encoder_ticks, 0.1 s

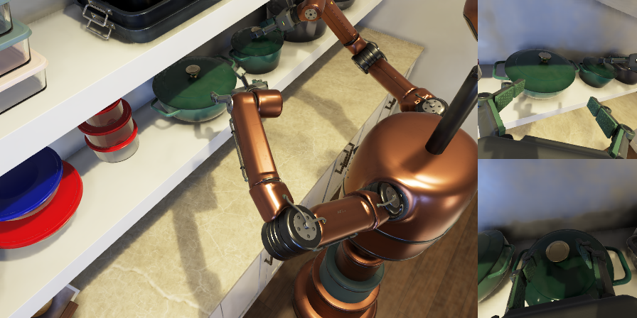R joints 78 46 -19 72 -130 81 15, 802 -207 1587, 83 16 -54, 19 -98 0, 85. L joints 125 92 -97 106 -72 42 15, 596 212 1635, 78 -41 -47, -46 -89 0, 138. Torso joints 651. Camera 9 884 2357, 41 -48 -78, -78 -63 -2
2939,2566,1826,2872,574,2966,2215,85,3469,3100,947,3250,1223,2527,2217,138,651

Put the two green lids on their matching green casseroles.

2943,2592,1837,2917,593,3007,2234,87,3470,3100,947,3250,1223,2528,2218,138,651
